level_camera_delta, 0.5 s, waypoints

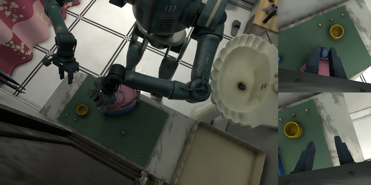R -328 744 341, -25 88 -40, -85 0 53, 40. L -160 708 215, -48 85 -23, -43 0 90, 18. Base. Camera 899, 3 94 35, 100 -3 0

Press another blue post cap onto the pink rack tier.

R499501499500499500500 L500502500501500499483 B500500500
